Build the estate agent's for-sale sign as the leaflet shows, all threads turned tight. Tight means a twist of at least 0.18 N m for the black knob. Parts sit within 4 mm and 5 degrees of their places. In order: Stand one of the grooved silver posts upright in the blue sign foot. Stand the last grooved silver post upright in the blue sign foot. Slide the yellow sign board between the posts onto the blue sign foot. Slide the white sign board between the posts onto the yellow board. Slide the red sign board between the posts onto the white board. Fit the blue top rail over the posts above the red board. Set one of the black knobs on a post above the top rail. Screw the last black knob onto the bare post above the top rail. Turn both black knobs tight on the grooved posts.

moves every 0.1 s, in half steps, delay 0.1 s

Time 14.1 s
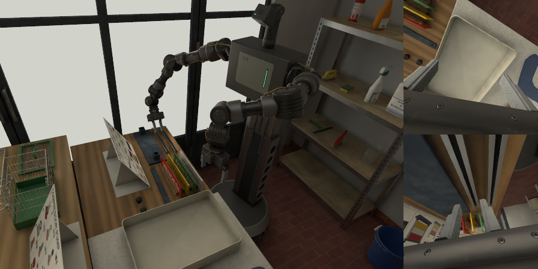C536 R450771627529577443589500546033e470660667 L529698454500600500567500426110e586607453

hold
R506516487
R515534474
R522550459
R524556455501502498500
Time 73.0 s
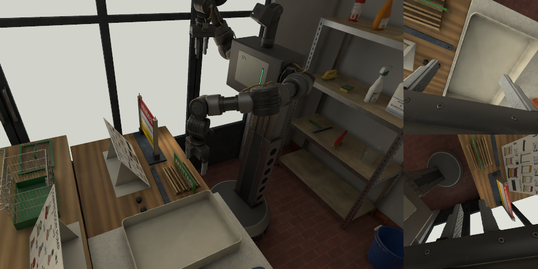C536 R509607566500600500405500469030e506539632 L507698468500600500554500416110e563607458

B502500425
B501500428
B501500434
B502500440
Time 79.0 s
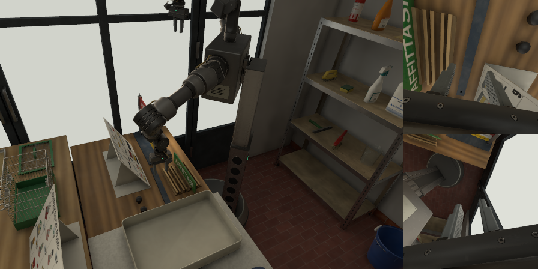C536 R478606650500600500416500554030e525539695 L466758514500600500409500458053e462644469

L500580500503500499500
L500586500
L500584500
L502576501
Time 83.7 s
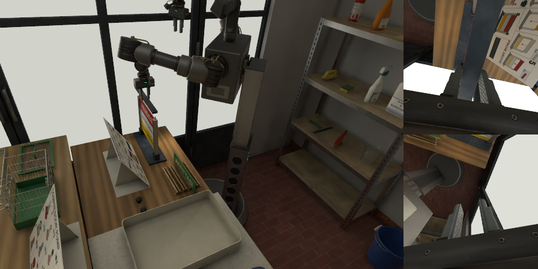C536 R478607651500600500416500554030e526539695 L434695606501600500411501454029e431602549

L501536515501500503500
L500528500
hold
hold
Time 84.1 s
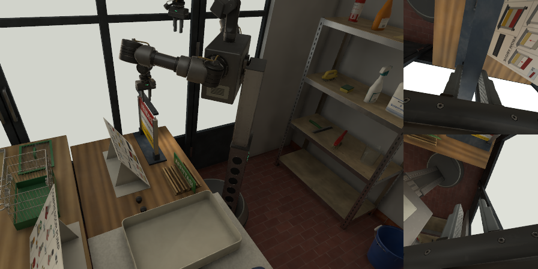C536 R477607650500600500416500554030e526539695 L434700607500600501411500454029e430606552

L502498501
hold
hold
L498508499498500499500
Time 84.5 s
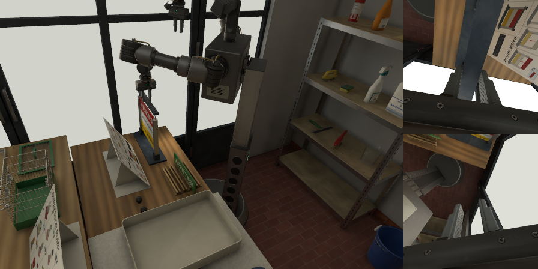C536 R478607650500600500416500554030e526539695 L434700608499600501411500454029e430606552

L498518499
L500522500
L500520500
L500518500
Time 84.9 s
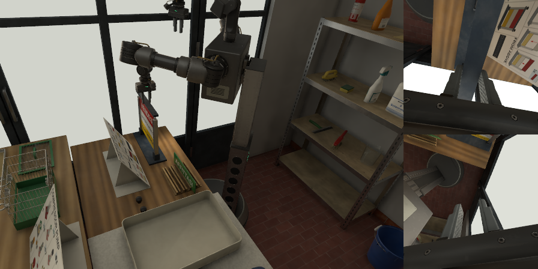C536 R477607650500600500416500554030e526539695 L434703608500600500411500454029e430608553

L500518500
L500520500
L502522501
L502520501
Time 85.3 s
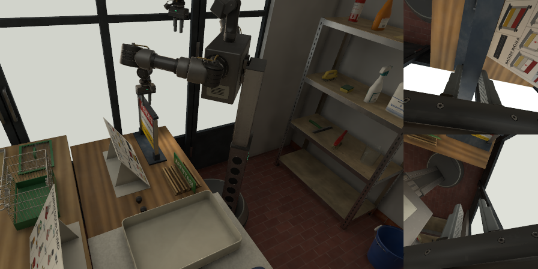C536 R478607650500600500416500554030e526539695 L434708608500600500411500454029e430612553

L500516500
hold
L501504498
hold
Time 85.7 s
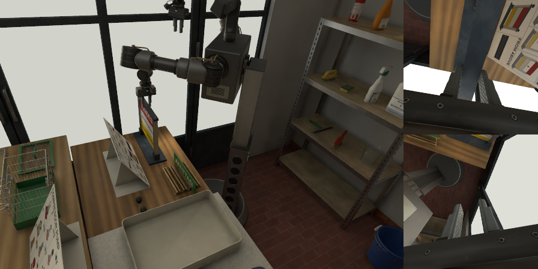C536 R478606650500600500416500554030e526539695 L434710608500600500411500454029e430613554

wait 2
L500504500498500499526
L500502500
L501502498
L501498498500500500500
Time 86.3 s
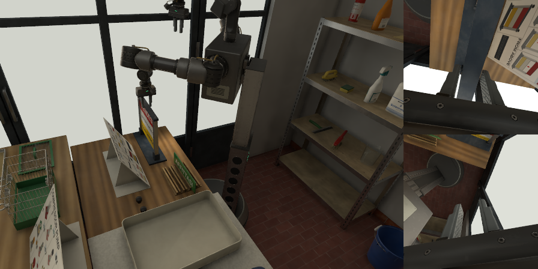C536 R478607650500600500416500554030e526539695 L434710608500600500411500454043e430614554

hold
hold
L500500500
hold
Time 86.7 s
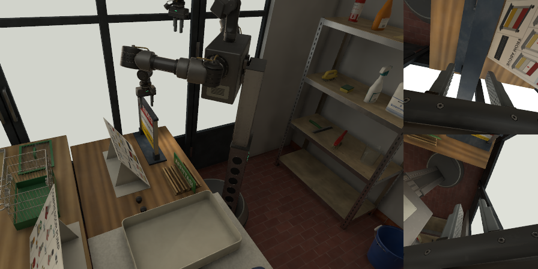C536 R478607650500600500416500554030e526539695 L434710608500600500411500454055e430613554

hold
L500472500
L501444498500502500500e503452491
L498432493500510500500
L499442483502522501500
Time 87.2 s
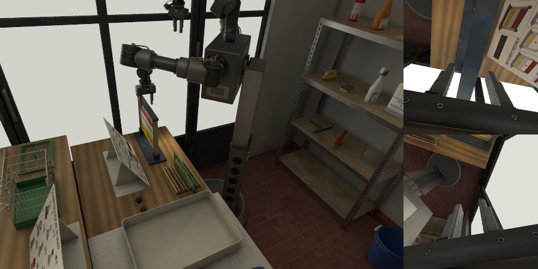C536 R477607650500600500416500554030e526539695 L434705608500600500411500455055e430609553

L496462456503544499500
L494482426504566499505
L490504393505586498500
L492518375503598497500e503494379
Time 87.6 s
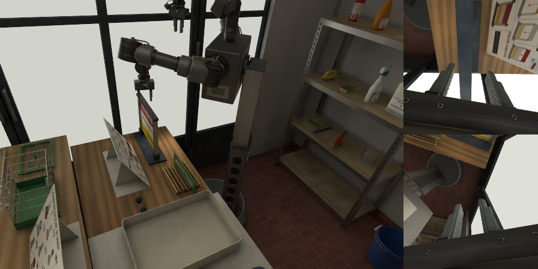C536 R478607651500600500416500554030e526539695 L433697600500600501402500481057e430602543

L497530368501602496500e510504385
L503538368499602497500e514510391
L507546367497602497500e517518394
L510548370496600499500e522532400
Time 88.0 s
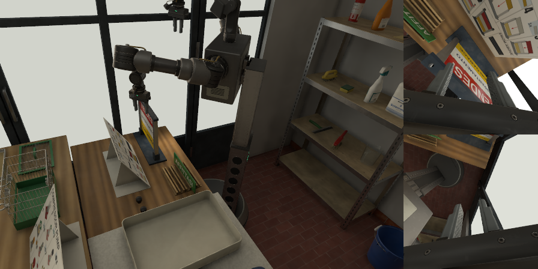C536 R477607650500600500416500554030e526539695 L432702574504600502412502548060e432603520

L512552371494598500500e525546401
L513556369493598502500e534558395
L512558371494598504500e543558400
L516560374494600504500e553558394
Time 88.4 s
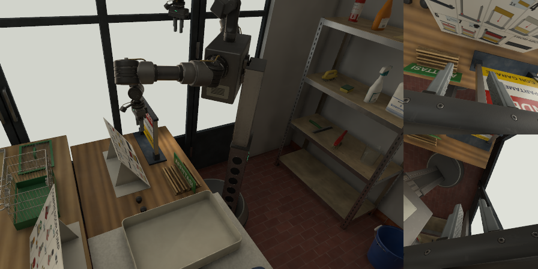C536 R478607651500600500416500554030e526539695 L434713548503600496462505592060e437611499

Re500500500 L517562377496600507500e567556392
L517562381497598508500
L518566386499596508500
L515564393500592506500
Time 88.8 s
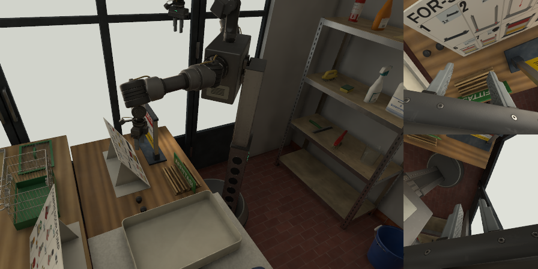C536 R478607650500600500416500554030e526539695 L438727520495600494535507593060e454624473

L514564403502590507500
L512566409502592505500
L513570413503596503500
L509574418502602501500e551524469
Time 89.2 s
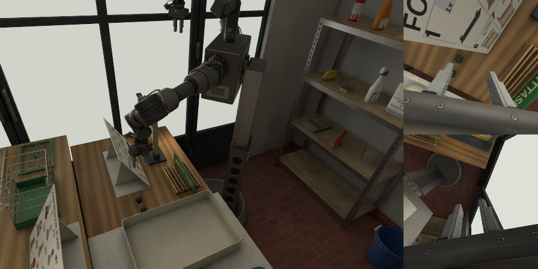C536 R478607650500600500416500554030e526539695 L441738503490599500578508562060e467628462

L505580430501604498500e522536491
L499586447496604494500e486544516
L491586470492598491500e455546540
L486580491490584492500e439548555
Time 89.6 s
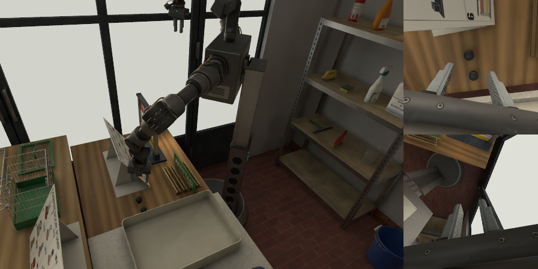C536 R478606650500600500416500554030e525539695 L442754489494600506600506497060e472634459

L484566505491564495500e446544553
L490552509492544497500e457536546
L494534504494526500500e466522537
L499516502
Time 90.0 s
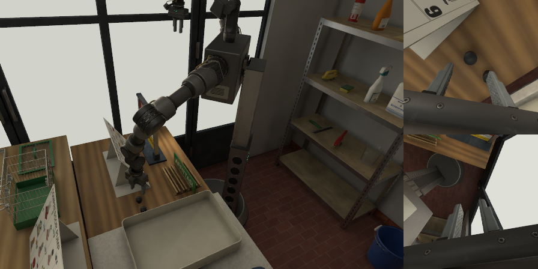C536 R477607650500600500416500554030e526539695 L439769488500600501587501451060e462643469

L500504500
L500500500500500500500
hold
L499502502
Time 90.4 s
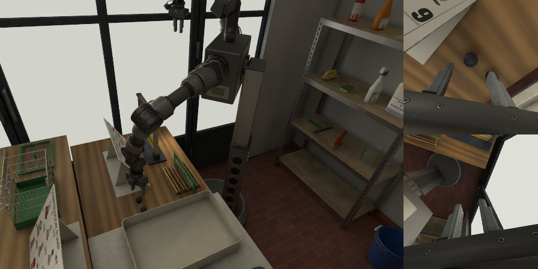C536 R478607650500600500416500554030e525539695 L439771488500600500585500447060e459644472

L501524503
L501550503501500498500
L502568501
L500570500
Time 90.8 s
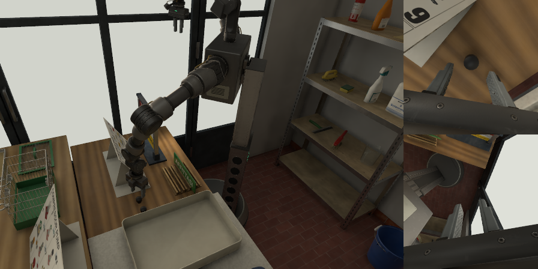C536 R478606650500600500416500554030e526539695 L439777488501600500585500447060e457651477

L500558500
L500542500
L500522500
hold
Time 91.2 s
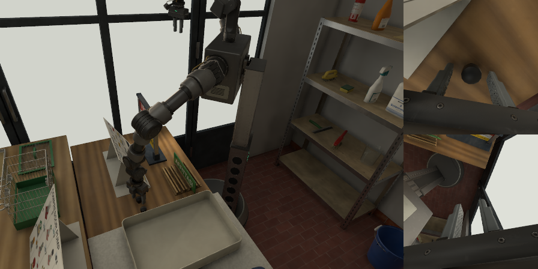C536 R477607650500600500416500554030e526539695 L439788488501600500585499447060e457659482

hold
L500500500500500500460
L500500500500500500460
L500500500500500500460
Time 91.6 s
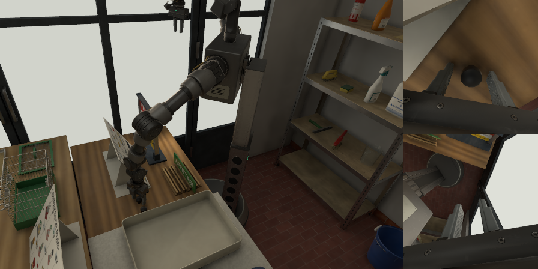C536 R478607650500600500416500554030e525539695 L439788488501600500585500447058e457659482

L502500501500500500460
L500500500500500500490
L502500501500500500490
L500500500500500500490
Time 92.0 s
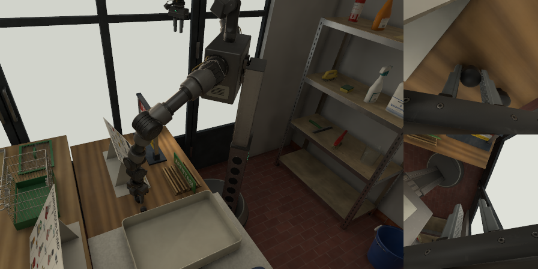C536 R478607650500600500416500554030e526539695 L439789488501600500585500447032e457659482

hold
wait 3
L500474500
L500450500500498500500
L503434497502488501500
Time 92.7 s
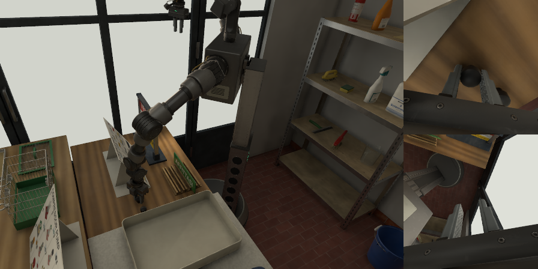C536 R477607650500600500416500554030e526539695 L439786488500600500585500447032e457655479

L510434497504472499500
L515422499508450503500
L519410506511432504500
L518402521511416504500
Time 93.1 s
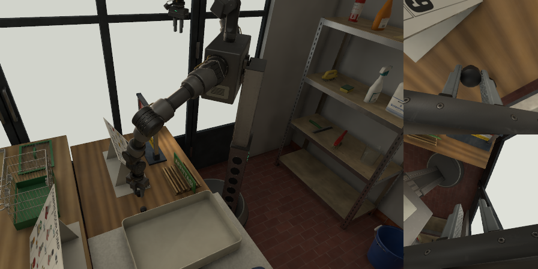C536 R477607650500600500416500554030e526539695 L440773488499600503593501464032e461646471

L514400541509406505500
L504402563505400504500
L496408581503400503500e500466494
L489414594500400500500e471482517
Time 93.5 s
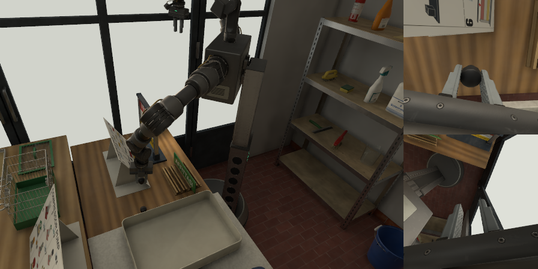C536 R478606650500600500416500554030e525539695 L443751497492599506594506533032e471634460

L487422601499404497500e445490538
L483428604499406496500e425494559
L480432607499408496500
L480436609500410494500
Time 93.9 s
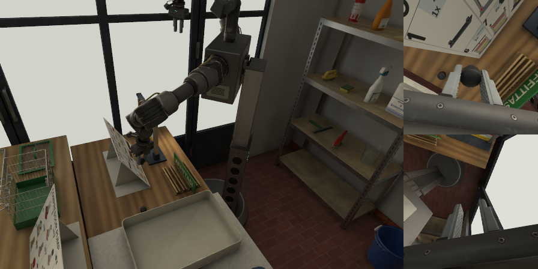C536 R477607650500600500416500554030e526539695 L440736517491600500554505584032e459632469

L479436617500408494500
L480438620500408494500
L479440622502408494500e419462618
L479444624503408497500e429448622
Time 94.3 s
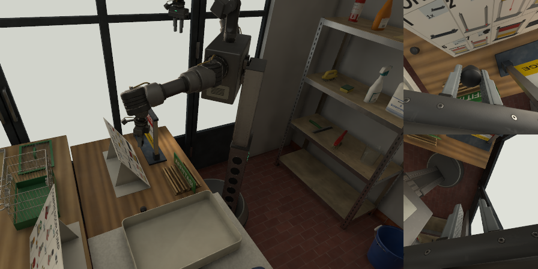C536 R478607650500600500416500554030e525539695 L436723539496600497495503600032e441627490

Re497500503 L478446621503408497500e442436622
L477448623503408497500e454448615
L477448623505408498500e467448615
L477450623504408499500e475452610
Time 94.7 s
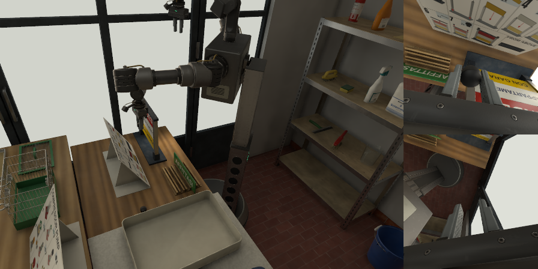C536 R478607650500600500416500554030e525539695 L431713564500600497437502578032e431616514

L476450625504408501500e483456612
L476456625502408501500e491460613
L476456625502406501500e497470613
L476458627502404501500e506466618
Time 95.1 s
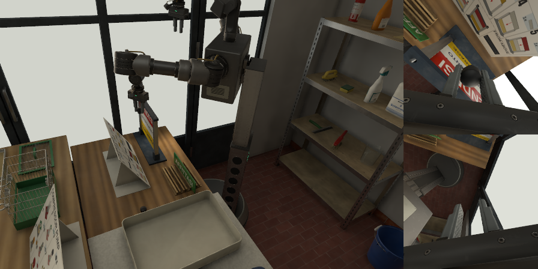C536 R478607650500600500416500554030e525539695 L427704586501600499406501533032e429609531

L477462629502404501500e512474618
L475464629501402503500e521476623
L478466628499402502500e529488626
L478470628499400502500e537496627
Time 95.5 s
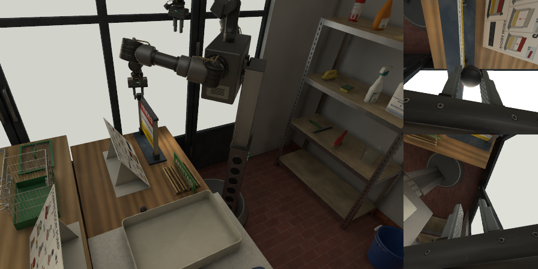C536 R478607650500600500416500554030e525539695 L422696611501600500405501468032e431604556

L479478624500402500500e548502631
L482490604502414501500e548510614
L484500579501430503500
L488514547501452503500
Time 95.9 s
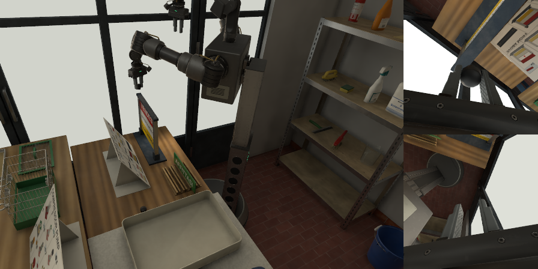C536 R478607651500600500416500554030e525539695 L418692635501600499445500417032e440604581

L494526519500474500500
L497524503500490500500
hold
hold
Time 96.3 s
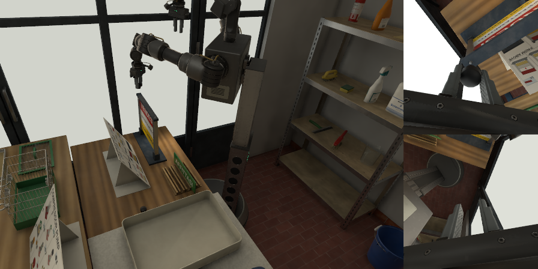C536 R478607650500600500416500554030e525539695 L417696642501600500466500406032e444610590

hold
L500498500
hold
L498504499
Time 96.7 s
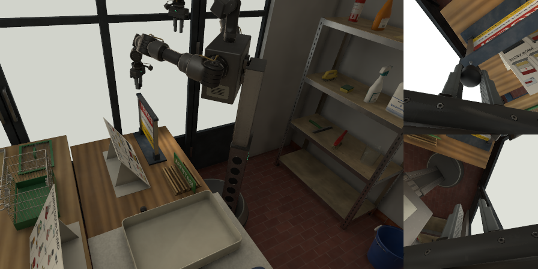C536 R478607650500600500416500554030e525539695 L417696642500600500466500406032e444610589

L498518499
L498528499
L500532500
L502526501
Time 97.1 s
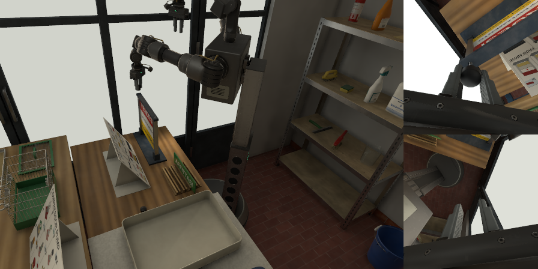C536 R478607650500600500416500554030e525539695 L416699642501600500466500406032e444612590

L500522500
L500516500
L500512500
L500510500
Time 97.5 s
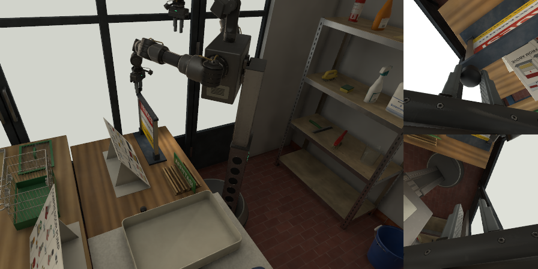C536 R478607650500600500416500554030e525539695 L416704642500600500466500406032e444616591

L500508500
L500504500500518500500
L501502498500562500500
L501502498500604500500e507476504
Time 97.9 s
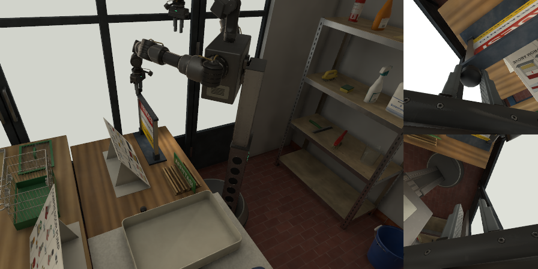C536 R478607650500600500416500554030e525539695 L416705642501600500462500407032e444616591

L501502498500626500500
L500502500500630500500e506486506
L498502499500628500500e501500503
L498502499500628500500e501502503
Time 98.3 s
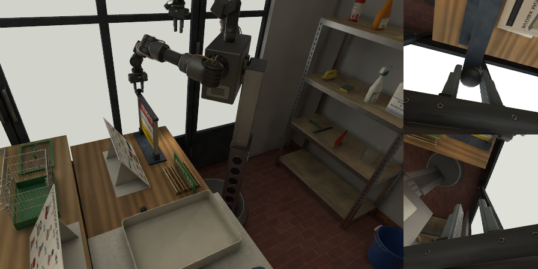C536 R478606650500600500416500554030e525539695 L416705642501600500404501472032e445612591

L498502499500628500500e498502499
L498502499502628501500e499504497
L498502499502628501500e499502497
L497502501502628501500e502504501
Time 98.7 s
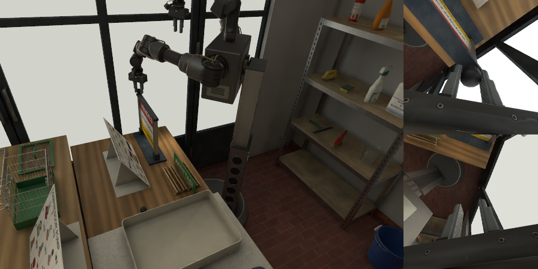C536 R478607650500600500416500554030e525539695 L416705642501600500418501557032e445612591

L499502502502628501500e502504501
L499502502502628501500
L499502502502630501500e502500501
L499502502503628499500e500502500
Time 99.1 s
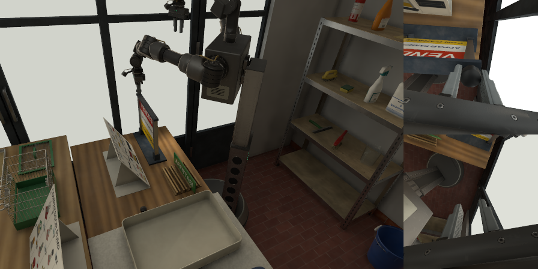C536 R478606650500600500416500554030e525539695 L416705642501600499481501598032e445612592

L499502502503628499500e497506497
L499502502503628499500e497502497
L502502501503630499500e501506498
L502502501503630499500e499498497
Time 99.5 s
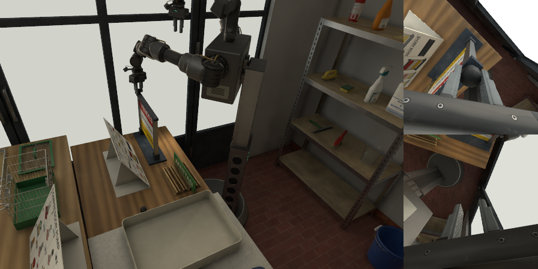C536 R478607650500600500416500554030e525539695 L416705642500600499564500577032e445612592

L502502501503630499500e501500498
L500502500501630498500e500498500
L500502500501630498500e500500500
L500502500501628498500e498506499
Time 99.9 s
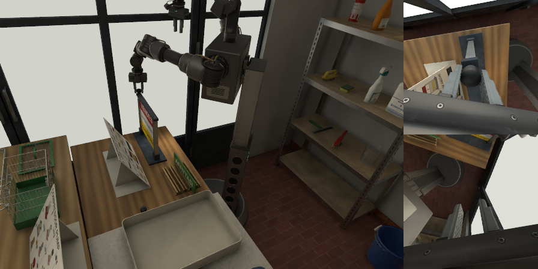C536 R478607650500600500416500554030e525539695 L416705642500600499599500487032e445612592

L500502500501630498500
L500502500501610498500
L503502499501566498500e502494501
hold
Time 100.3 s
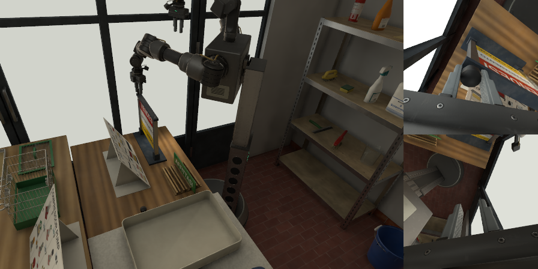C536 R478607650500600500416500554030e525539695 L416705642500600500565500424032e445610592

hold
hold
L501502498498500499528
hold
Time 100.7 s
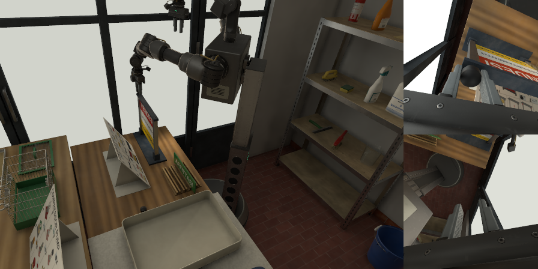C536 R478606650500600500416500554030e525539695 L416705642500600500556500417032e445611591

hold
L500498500
hold
hold
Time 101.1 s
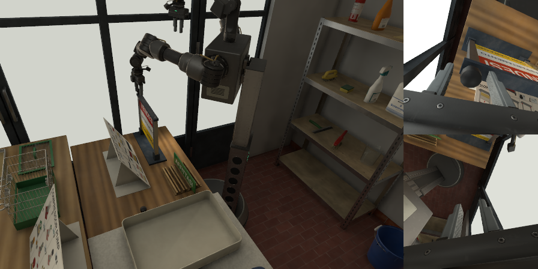C536 R478607650500600500416500554030e525539695 L416705642501600499556499417060e446611592

L500500500
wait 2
L500472500
L500444500
L499428497502494501500
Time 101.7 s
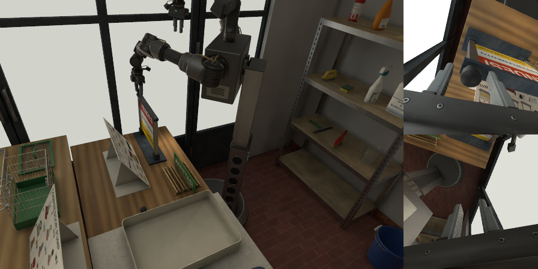C536 R477607650500600500416500554030e525539695 L416702642501600499556499417060e446607591

L501432490500486500500
L500448470500468500500
L498470451500450500500
L496496420498428499500
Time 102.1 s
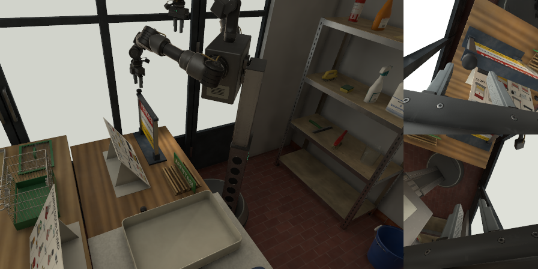C536 R478606651500600500416500554030e525539695 L416690639500600500568500427060e443599584

L497514398499412497500
L500532384499402497500
L503540379500398500500
L508546378500398500500e464534376
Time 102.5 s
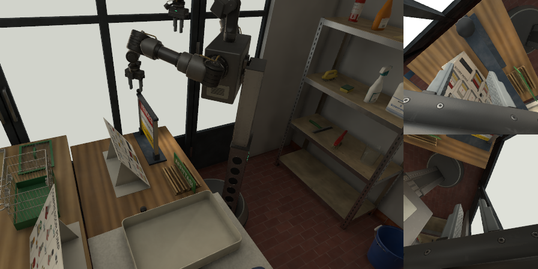C536 R477607650500600500416500554030e525539695 L416694618501600500598499479060e432604561

L512548377500398500500e476524378
L516550379500398500500
L521550378500398500500
L525552377500396500500
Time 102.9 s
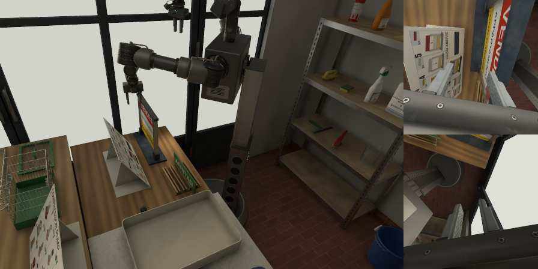C536 R478607650500600500416500554030e525539695 L418702597501600501592499539060e429608542

L531550379499398502500
L535550379499398504500
L541548381499398504500e522538391
L545548382499398502500e530534398
